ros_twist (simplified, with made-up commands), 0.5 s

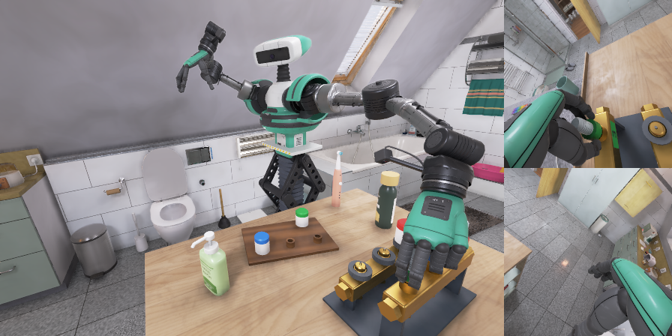R 429 32 1396, 0 0 -100, 100 0 0, 96, tips 15 -12 123, 21 106 124, 4 106 125, -13 107 122, -28 104 102. L 304 807 1075, 1 0 -100, -93 -36 -1, 32, tips 16 -23 124, 24 -71 125, 6 -70 125, -10 -41 58, -22 -40 52. Base. Camera 678 972 1393, -41 -85 -34, -89 46 -7

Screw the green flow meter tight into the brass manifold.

right_twist: {linear: {x: 0.000, y: 0.000, z: 0.000}, angular: {x: 0.00, y: 0.00, z: 0.00}}
right_gripper: {position: 0.096}
right_thumb: {thumb_x: 0.000, thumb_y: 0.000, thumb_z: 0.000}
right_index: {index_x: 0.000, index_y: 0.000, index_z: 0.000}
right_middle: {middle_x: 0.000, middle_y: 0.000, middle_z: 0.000}
right_ring: {ring_x: 0.000, ring_y: 0.000, ring_z: 0.000}
right_little: {little_x: 0.000, little_y: 0.000, little_z: 0.000}
left_twist: {linear: {x: -0.001, y: 0.000, z: 0.000}, angular: {x: -0.02, y: 0.00, z: 1.03}}
left_gripper: {position: 0.034}
left_thumb: {thumb_x: 0.000, thumb_y: 0.000, thumb_z: 0.000}
left_index: {index_x: -0.002, index_y: -0.001, index_z: 0.000}
left_middle: {middle_x: 0.000, middle_y: -0.003, middle_z: 0.000}
left_ring: {ring_x: 0.000, ring_y: 0.003, ring_z: 0.014}
left_little: {little_x: 0.001, little_y: 0.003, little_z: 0.009}
cmd_vel: {linear: {x: 0.000, y: 0.000}, angular: {z: 0.000}}
